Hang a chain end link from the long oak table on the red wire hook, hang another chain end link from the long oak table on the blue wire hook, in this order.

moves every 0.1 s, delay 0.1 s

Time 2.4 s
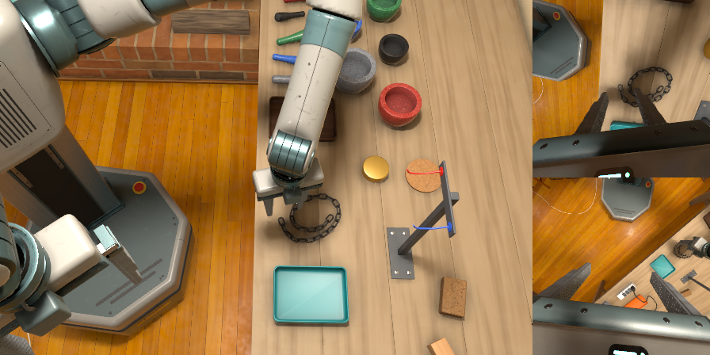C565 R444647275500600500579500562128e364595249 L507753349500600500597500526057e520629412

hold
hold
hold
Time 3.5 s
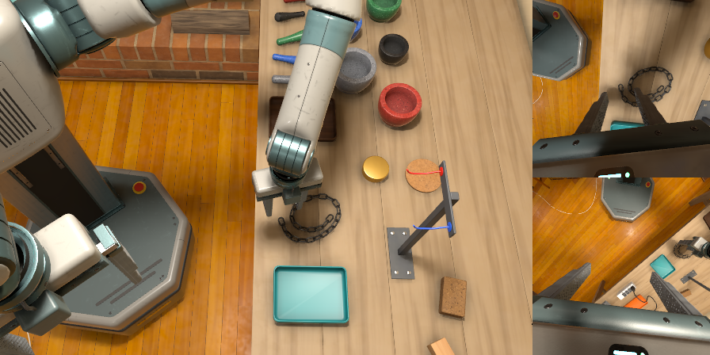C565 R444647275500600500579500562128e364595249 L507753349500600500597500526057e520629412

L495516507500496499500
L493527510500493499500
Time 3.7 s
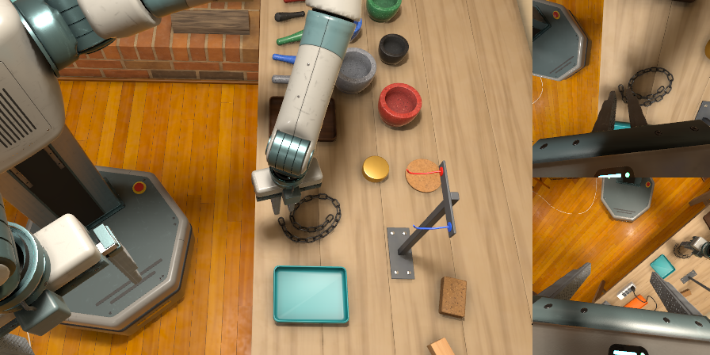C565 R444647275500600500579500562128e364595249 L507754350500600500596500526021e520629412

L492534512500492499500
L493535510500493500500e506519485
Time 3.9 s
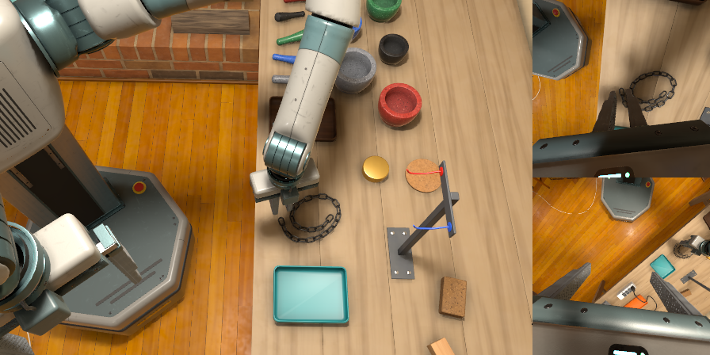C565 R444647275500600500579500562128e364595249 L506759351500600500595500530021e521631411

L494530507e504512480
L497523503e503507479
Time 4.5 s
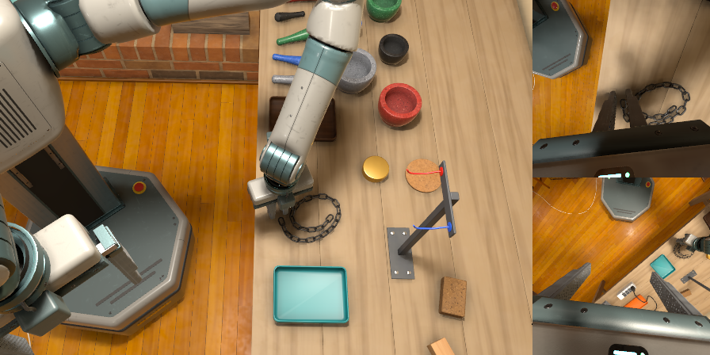C565 R444647275500600500579500562128e364595250 L505770353500600500594500535021e523637404

L504501489e500500485
L503501491
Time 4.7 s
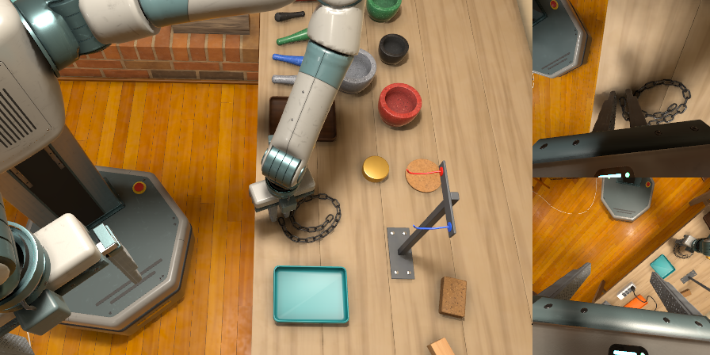C565 R444647275500600500579500562128e364595250 L506771351500600500594500535021e523637402

L501502495
hold
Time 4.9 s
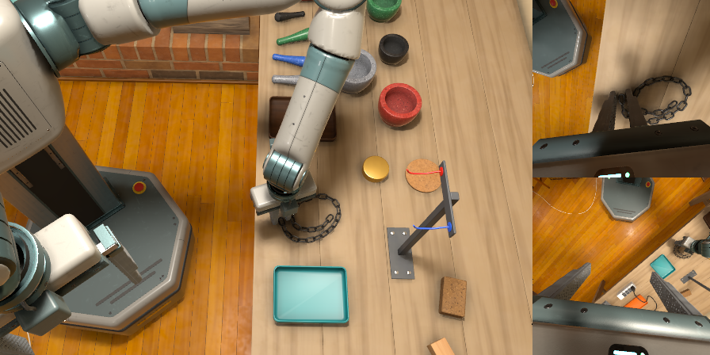C565 R444647275500600500579500562128e364595250 L506771350500600500594500535021e523637400

hold
hold
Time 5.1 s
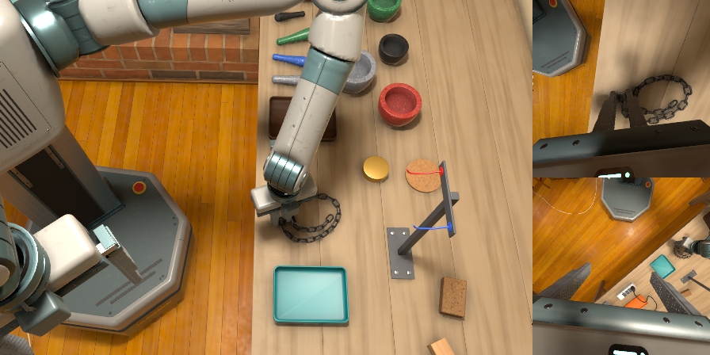C565 R444647275500600500579500562128e364595250 L507771349500600500594500535021e523637400

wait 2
L499500500500499499500
L499501500500498499500
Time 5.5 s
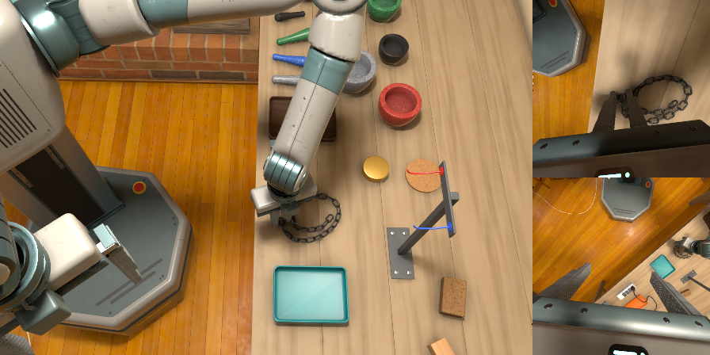C565 R444647275500600500579500562128e364595250 L507771349500600500594500535021e523637400

hold
L499501500499499500500
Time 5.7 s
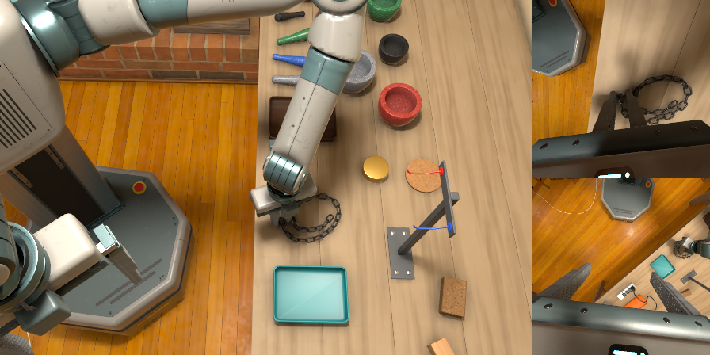C565 R444647275500600500579500562128e364595250 L507771349500600500594500535020e523637400

hold
hold
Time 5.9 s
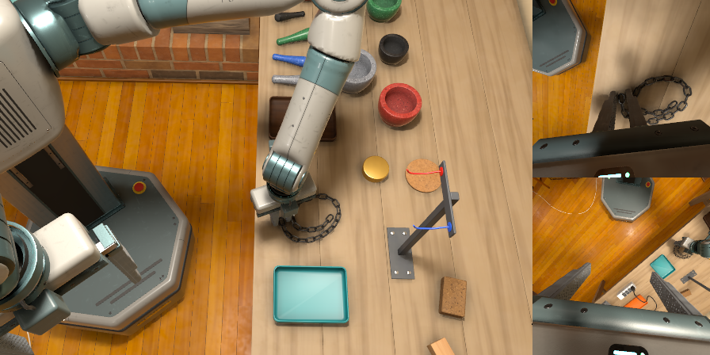C565 R444647275500600500579500562128e364595250 L507771349501600500593499536020e523637400

hold
L499501500500500500480
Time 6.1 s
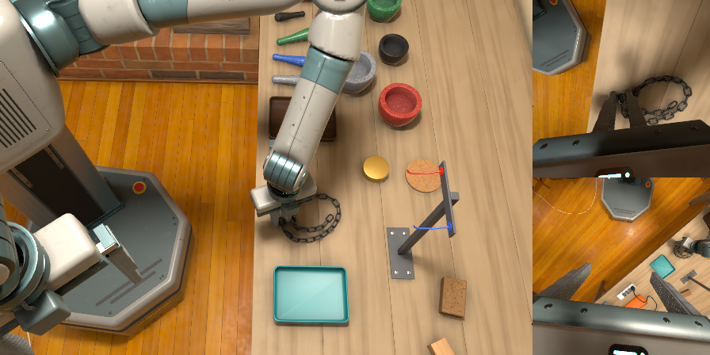C565 R444647275500600500579500562128e364595250 L507771349500600500593500536020e523637400

hold
hold
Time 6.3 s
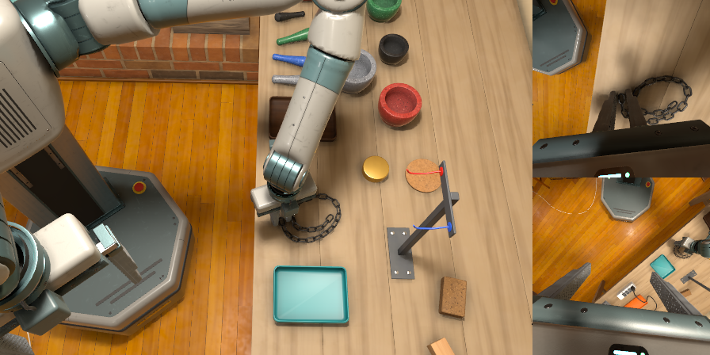C565 R444647275500600500579500562128e364595250 L507771349500600500593500536014e523637400

hold
L498499500
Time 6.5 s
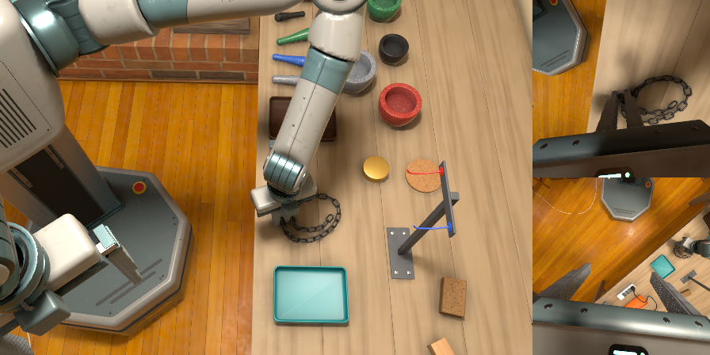C565 R444647275500600500579500562128e364595250 L507771349500600500593500536014e523637400

L499490500500502498500
L500477500500504497500
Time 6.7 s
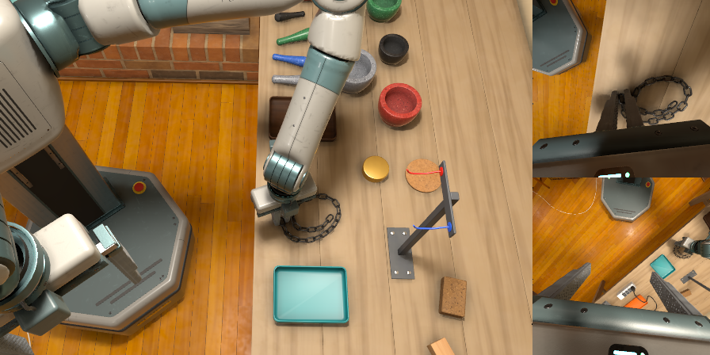C565 R444647275500600500579500562128e364595250 L507771349500600500593500536014e523637400

L502458500500509494500
L506444500501514492500
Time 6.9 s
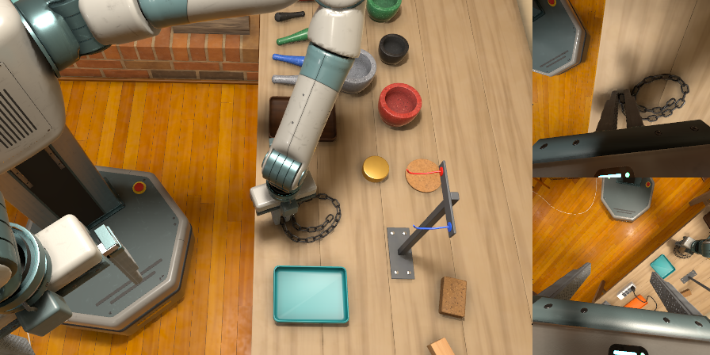C565 R444647275500600500579500562128e364595250 L507768349502600500594498534014e523636401

L512435499502522490500
L518432498503528489500
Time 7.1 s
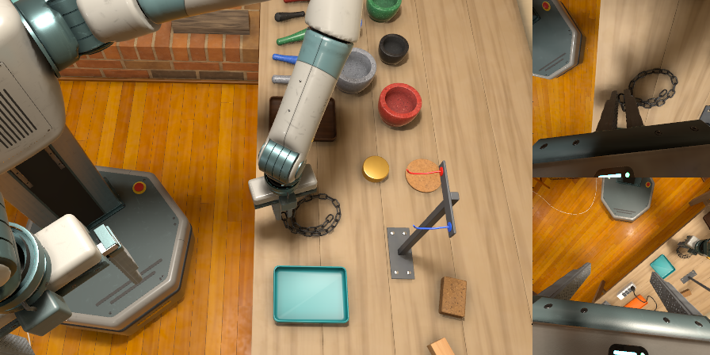C565 R444647275500600500579500562128e364595250 L508759349506600499596494526014e521630403

L524433496505534488500
L529436495507537487500
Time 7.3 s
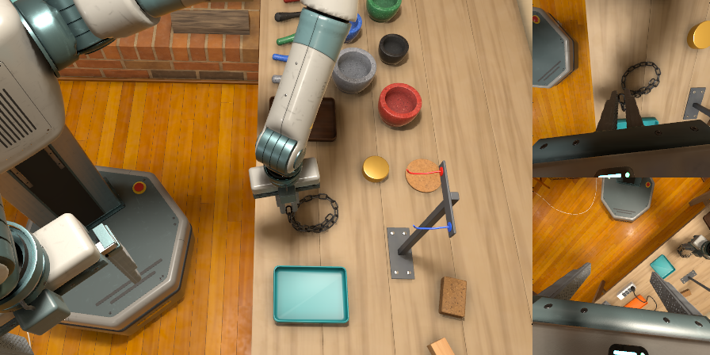C565 R444647275500600500579500562128e364595250 L511749349512599499599488511014e518622406

L531438495509539486500
L533439495510540486500e477458505
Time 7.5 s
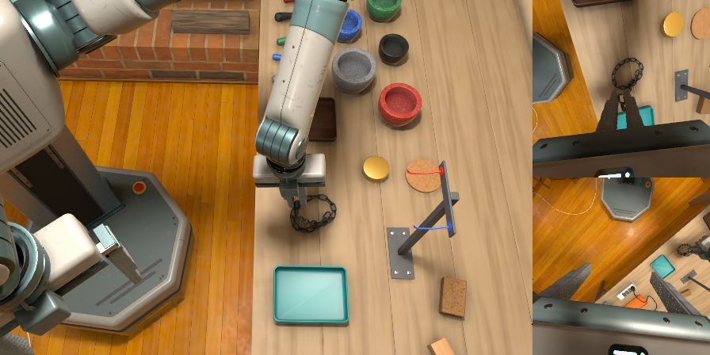C565 R444647275500600500579500562128e364595250 L516739348518598499598482490014e515614407

L533439495511540486500e481468512
L533438495513540486500e484477517
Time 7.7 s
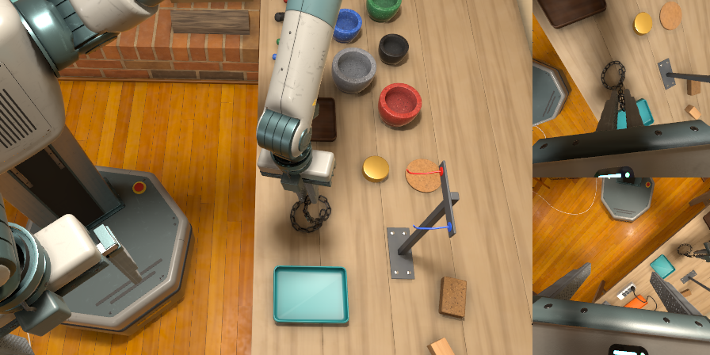C565 R444647275500600500579500562128e364595250 L521729347526597499592476468014e511607408

L532439495514540486500
L532439495515539486500e485482515
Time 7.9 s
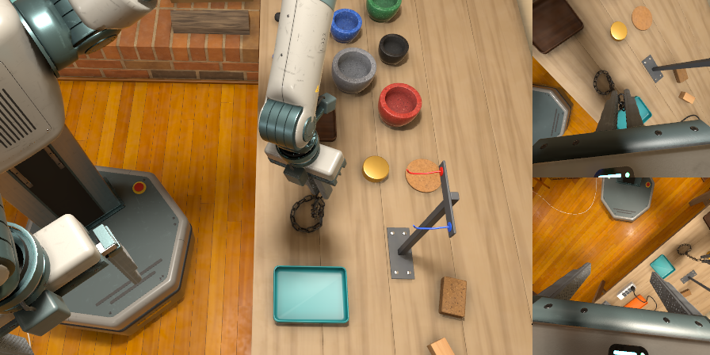C565 R444647275500600500579500562128e364595250 L526720346532595500580472448014e508602411

L532438495517538486500e487485514
L532438494518537486500
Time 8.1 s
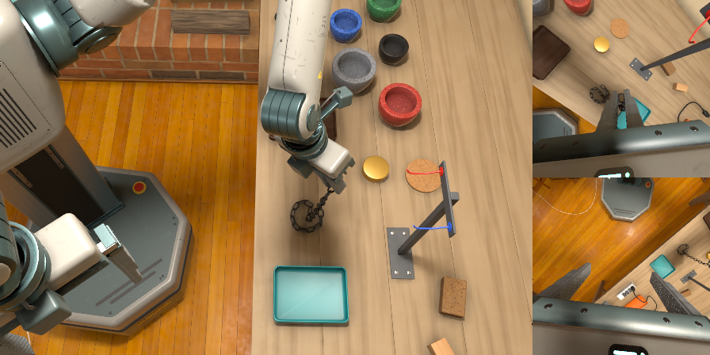C565 R444647275500600500579500562128e364595250 L532711345539592499565472430014e505599414

L533440495519536485500e486484507
L534444495520535485500e492491508
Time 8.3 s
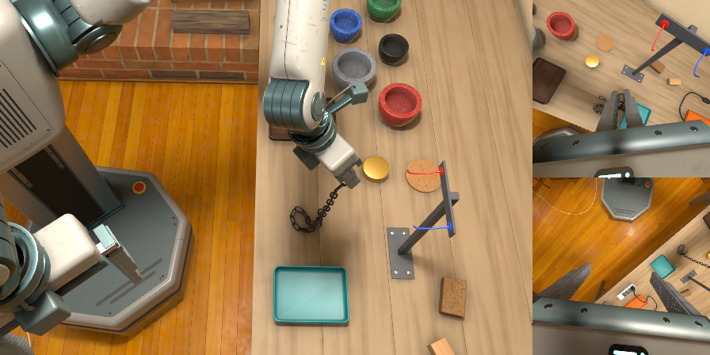C565 R444647275500600500579500562128e364595250 L537701345545589500548475416014e503597417

L536451496520533485500e496496506
L538459497520529486500e498497502
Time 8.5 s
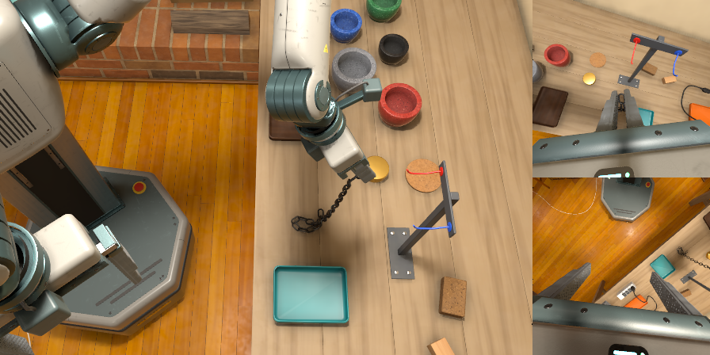C565 R444647275500600500579500562128e364595250 L542693344552585499529482406014e501594418

L537471498517523487500e498497496
L533482498513517489500e500498493
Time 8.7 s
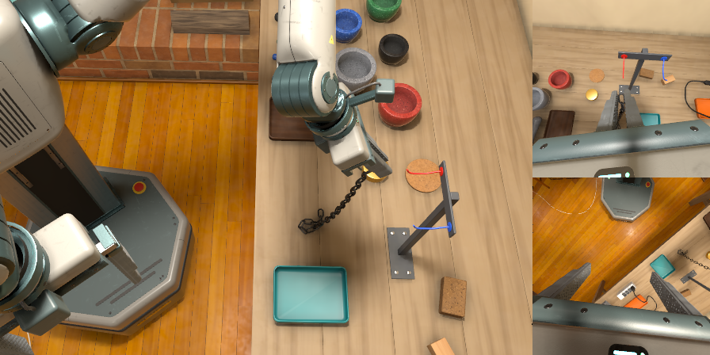C565 R444647275500600500579500562128e364595250 L549687343558581500512491401014e501594420

L522491499508511492500
hold
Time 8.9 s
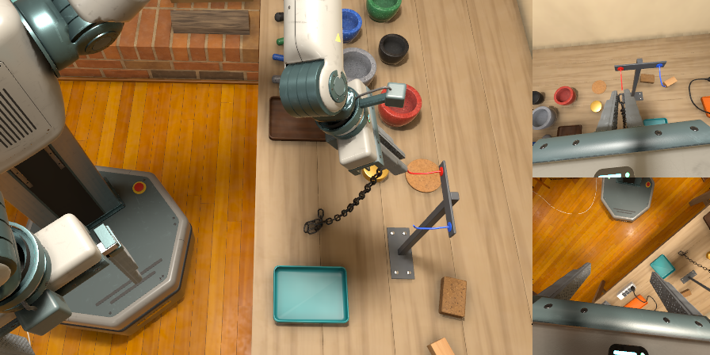C565 R444647275500600500579500562128e364595250 L554684343563578500503498400014e500594419

hold
L499498501
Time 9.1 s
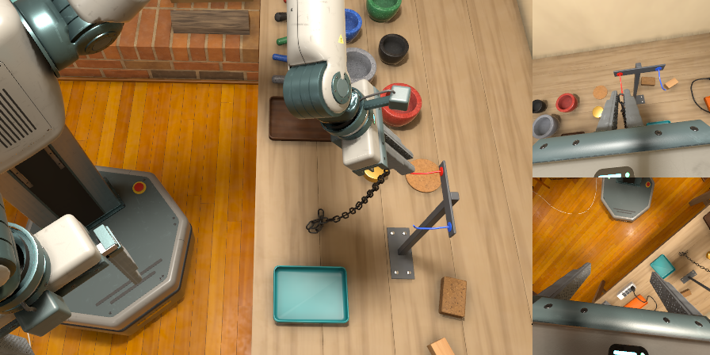C565 R444647275500600500579500562128e364595250 L556684343564576500500500400014e500594419

hold
hold
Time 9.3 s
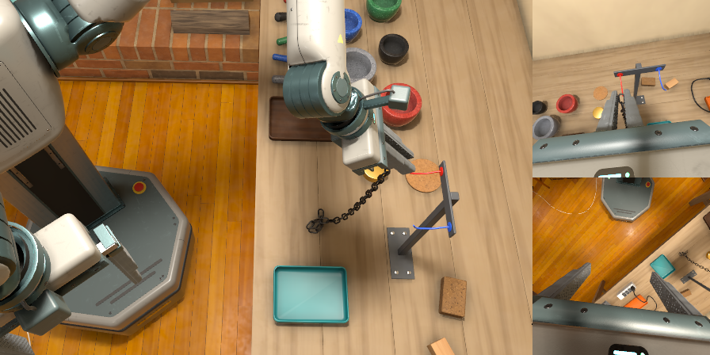C565 R444647275500600500579500562128e364595250 L556684343565576499499500400014e500594419

hold
hold
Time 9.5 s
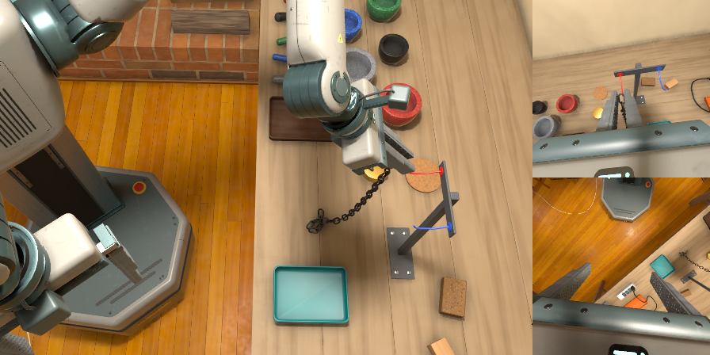C565 R444647275500600500579500562128e364595250 L556684343565576499499500400014e500594419

hold
hold
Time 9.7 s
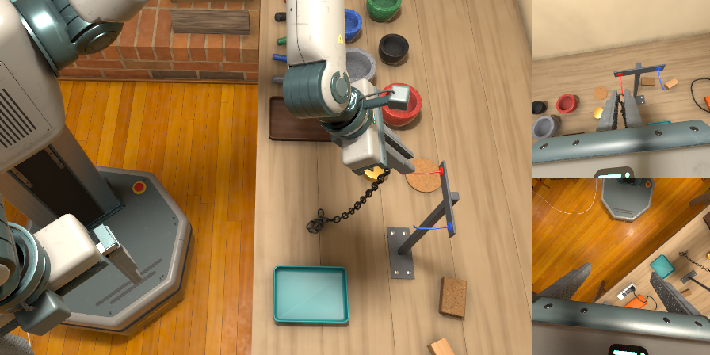C565 R444647275500600500579500562128e364595250 L556684343565576499499500400014e500594419

hold
L502505499
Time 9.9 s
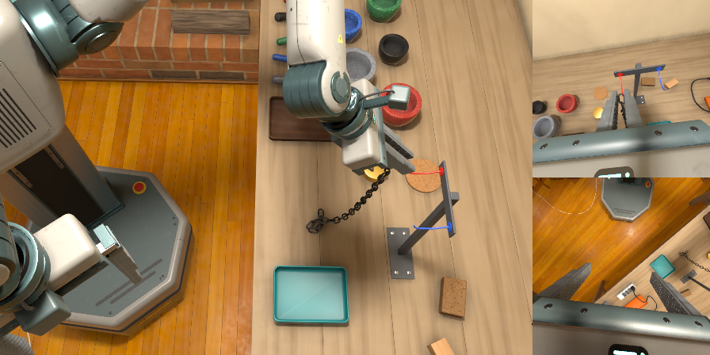C565 R444647275500600500579500562128e364595250 L556684343565576499499500400014e500594419

L506510499500500501500
L509515499
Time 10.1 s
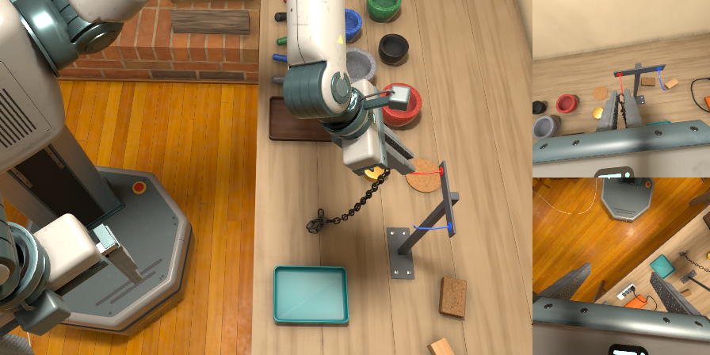C565 R444647275500600500579500562128e364595250 L556684343565576499499500400014e500594419

L509515499
L509514499
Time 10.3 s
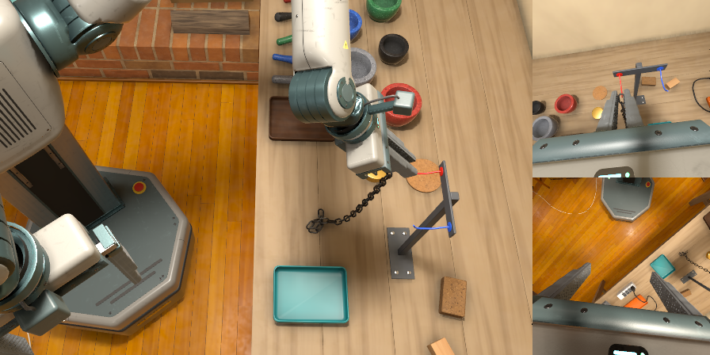C565 R444647275500600500579500562128e364595250 L558687343564577500499500400014e502595418

L507512500
L504508500
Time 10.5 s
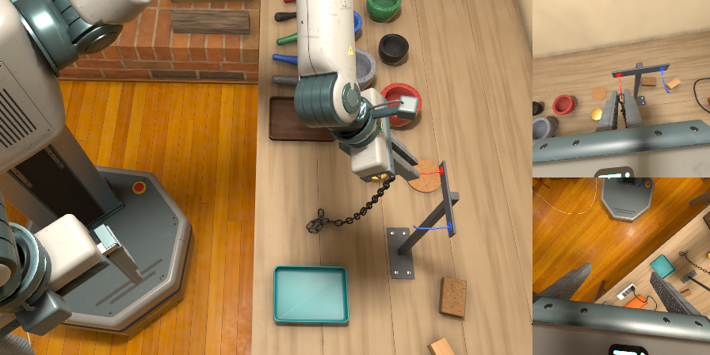C565 R444647275500600500579500562128e364595250 L560689342564577500499500400014e503596417

hold
hold
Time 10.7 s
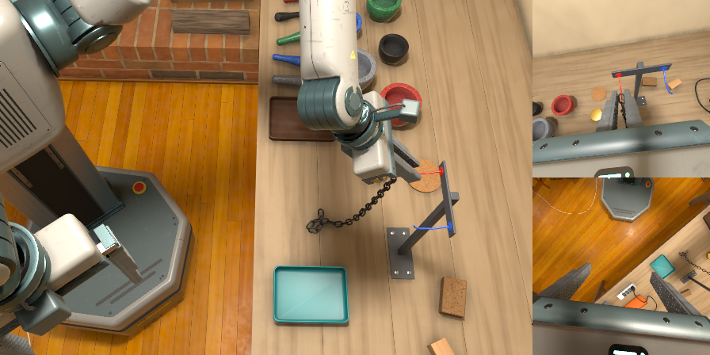C565 R444647275500600500579500562128e364595250 L561691343564577500500500400014e504597417

hold
hold
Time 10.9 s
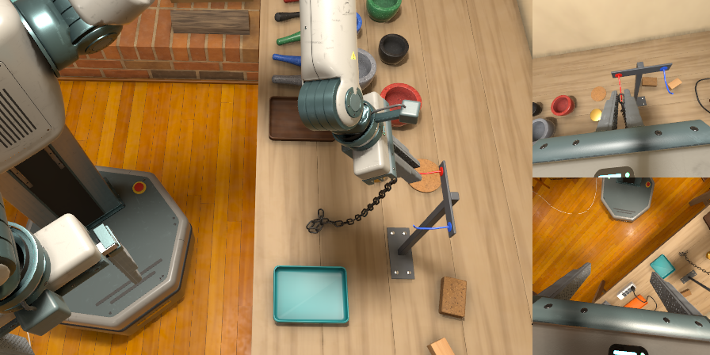C565 R444647275500600500579500562128e364595250 L561691342564577499499500400014e504598416

hold
hold
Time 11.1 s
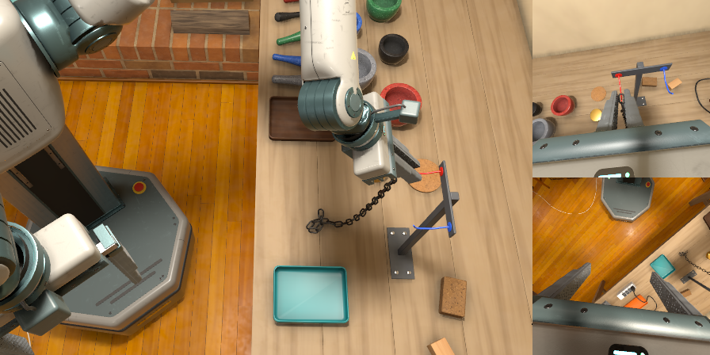C565 R444647275500600500579500562128e364595250 L561691342564577499499500400014e504598416

hold
hold
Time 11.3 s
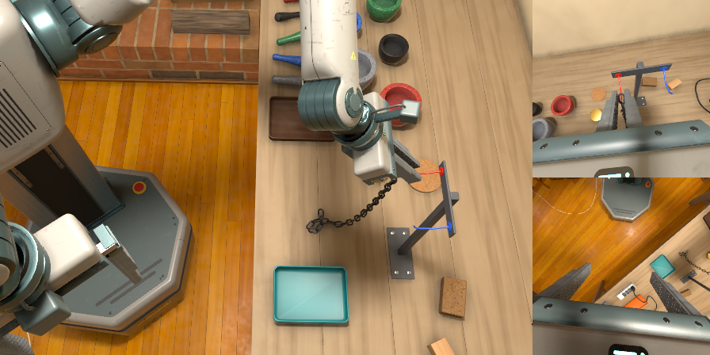C565 R444647275500600500579500562128e364595250 L561691342564577499499500400014e504598416

hold
hold
hold
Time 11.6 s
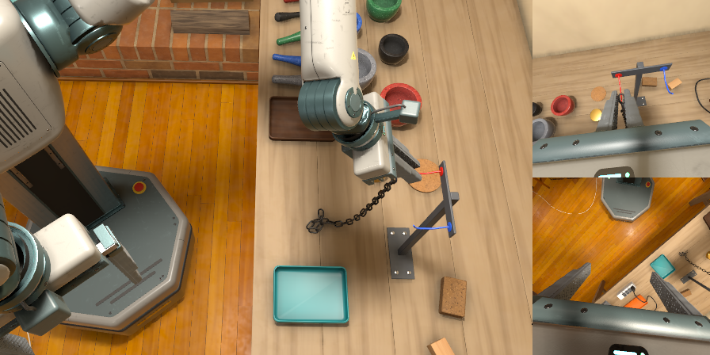C565 R444647275500600500579500562128e364595250 L561691342564577499499500400014e504598416

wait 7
L499499501500500500532
hold
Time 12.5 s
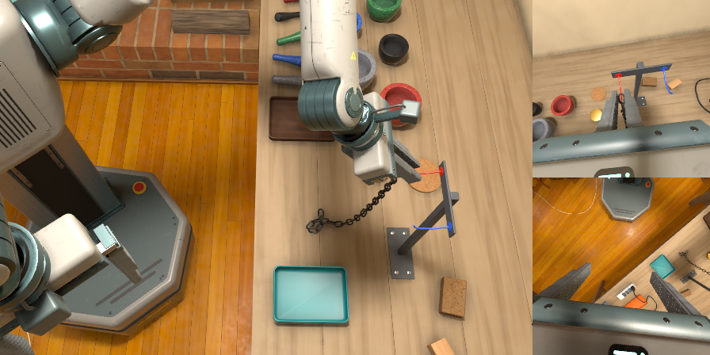C565 R444647275500600500579500562128e364595250 L561691342564577499499500400014e504598416

hold
hold
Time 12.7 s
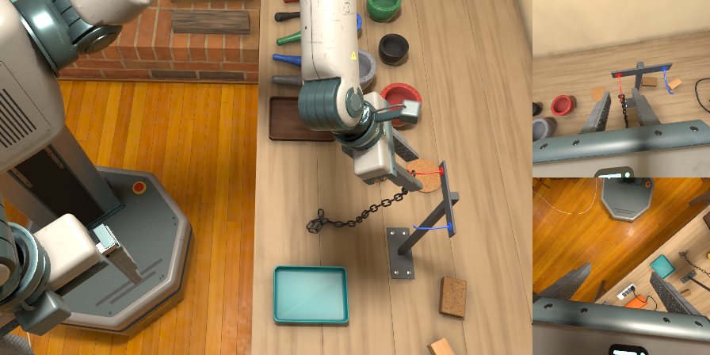C565 R444647275500600500579500562128e364595250 L561691343564577499499500400046e504598416

L494493500
L487484500
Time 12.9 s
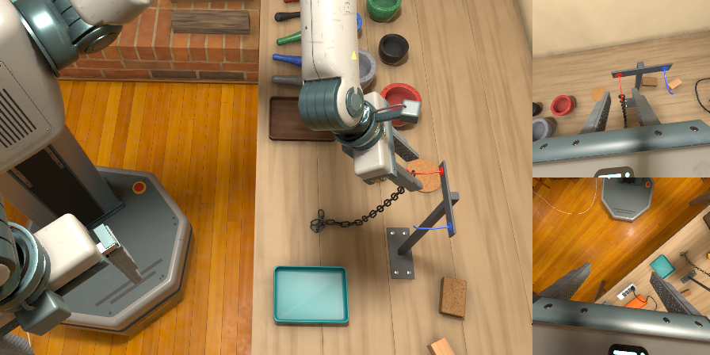C565 R444647275500600500579500562128e364595250 L561691343564577499499500400046e504598417

L473480500496495503500
L456484501491487510500
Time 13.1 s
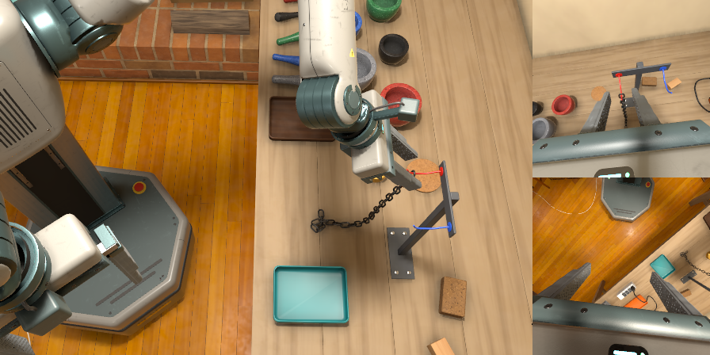C565 R444647275500600500579500562128e364595250 L559689342564577499499500400046e503597417

L447497504485478516500
L446513506482471520500
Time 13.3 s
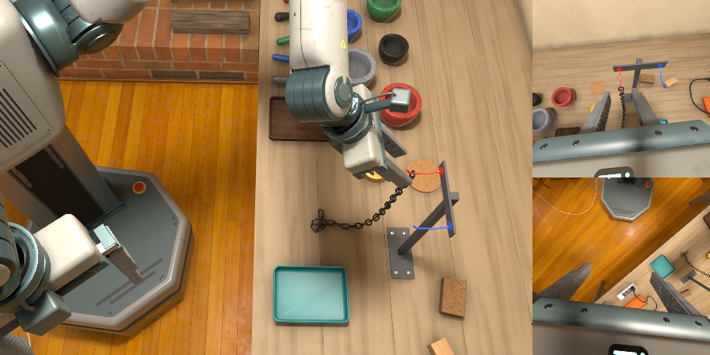C565 R444647275500600500579500562128e364595249 L553687342560580499507494400046e501595418

L454530509481467521503
L465544511482463520500
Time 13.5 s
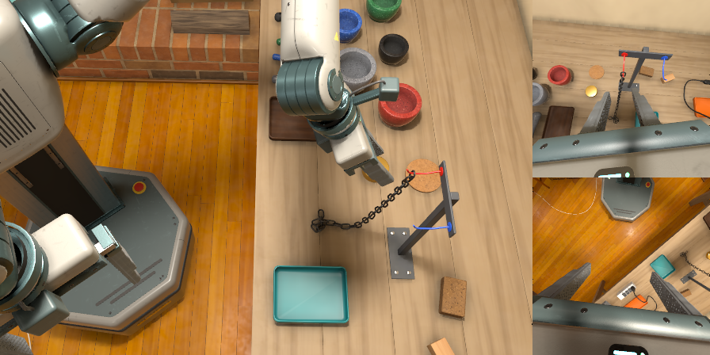C565 R443647275500600500579500562128e364595250 L544689343551586500523486404046e501595420

L474555513483461519500
L481562514485460518500
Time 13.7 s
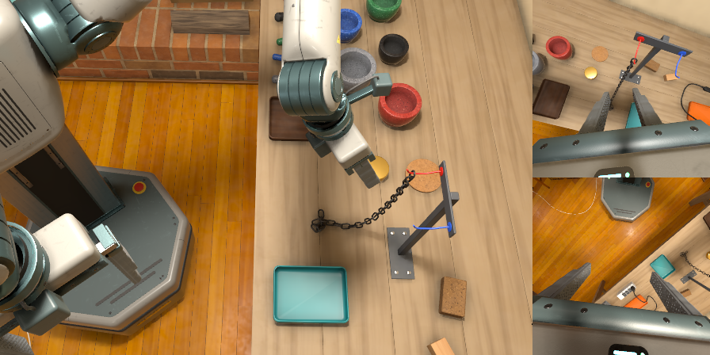C565 R444647275500600500579500562128e364595250 L539696345542591500543480412049e503598422

L485565515486460517503
L486567516488459517500
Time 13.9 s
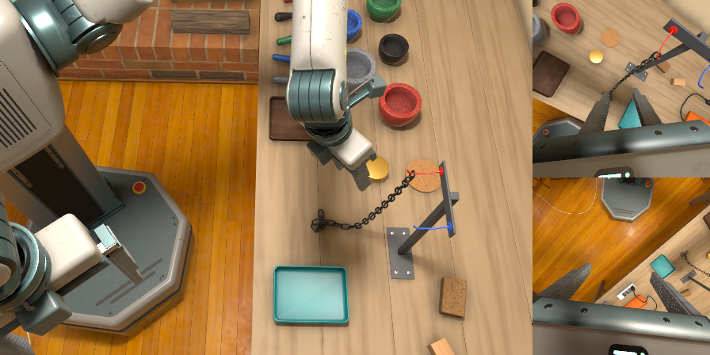C565 R444647275500600500579500562128e364595250 L537706347533594500563478425052e506602423

L487568516490459517500
L488569516492458517500
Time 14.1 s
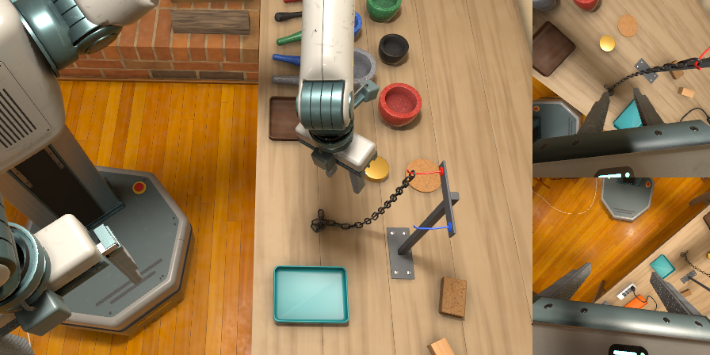C565 R444647275500600500579500562128e364595250 L535717349524597500580480443052e509608424

L489570515494460516500
L490569512496463514500
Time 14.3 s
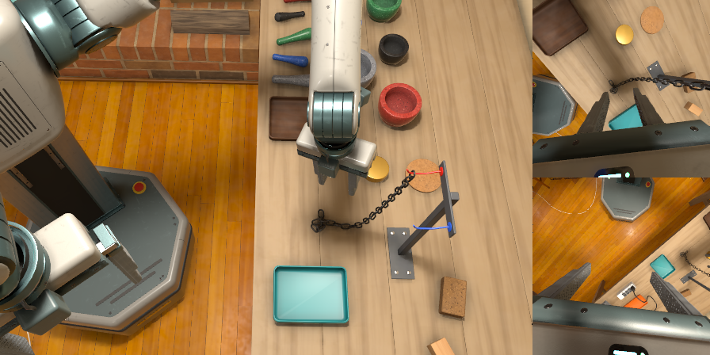C565 R444647275500600500579500562128e364595249 L533728352515599501592487463052e512615424

L492562509497470511503
L494551505499478508500
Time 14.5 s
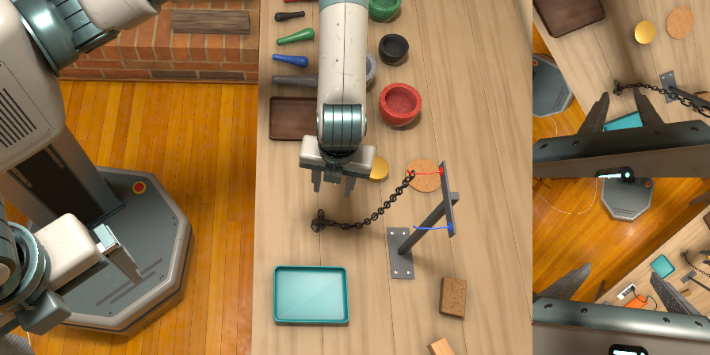C565 R444647275500600500579500562128e364595249 L532739354507600501598493483052e515621423

L496535503499486505500
L497519501
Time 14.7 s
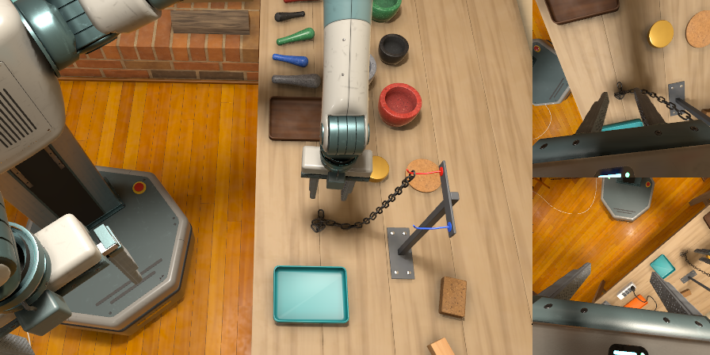C565 R444647275500600500579500562128e364595249 L531747354502600501600498495055e518626421

hold
hold
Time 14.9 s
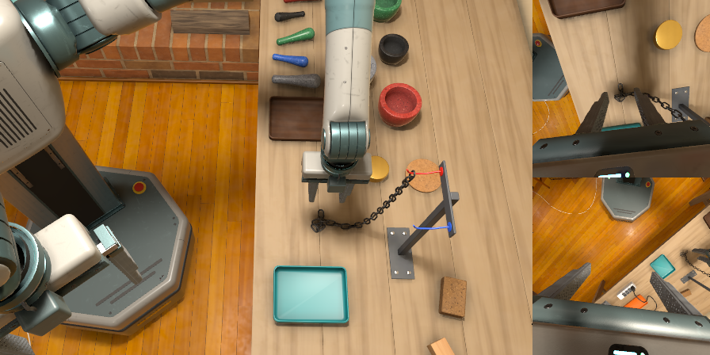C565 R444647275500600500579500562128e364595249 L531750354501600500600499499055e519628419

hold
hold
hold
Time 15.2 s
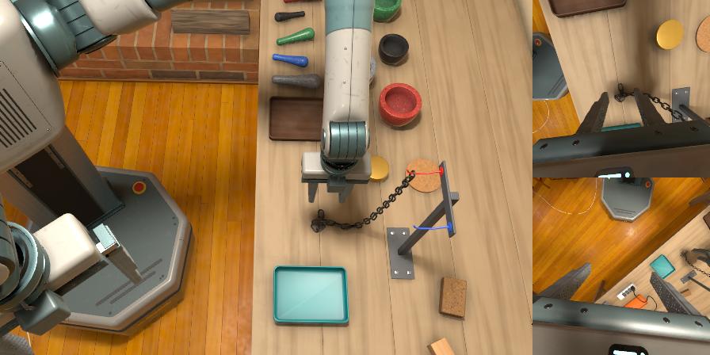C565 R444647275500600500579500562128e364595249 L531751355501600500600499499055e519628419

hold
L498511500500501500470
L498524499500503501500
